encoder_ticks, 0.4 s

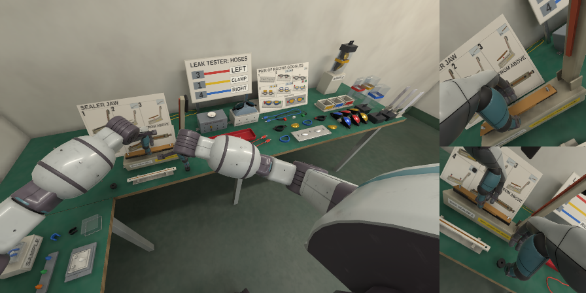R joints 51 34 -45 115 13 -90 60, 671 -132 92, 1 1 -100, 98 -21 0, 42, tips 22 27 153, 34 90 155, 9 89 154. L joints 80 26 -71 86 36 -65 48, 828 3 99, -1 0 -100, -98 22 1, 40, tips 21 -29 154, 33 -89 155, 9 -90 155. Torso joints 491. Base. Camera 177 -40 706, 58 -34 -74, -50 -86 0
2623,2436,1539,3358,2198,1023,2736,42,22,27,153,34,90,155,9,89,154,2963,2346,1235,3028,2457,1306,2591,40,21,-29,154,33,-89,155,9,-90,155,491,0,0,2048

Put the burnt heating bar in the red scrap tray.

2623,2436,1539,3358,2198,1023,2736,43,21,27,153,34,90,155,9,89,154,2954,2343,1234,3020,2448,1316,2592,25,21,-37,154,33,-78,155,9,-82,155,491,0,0,2048
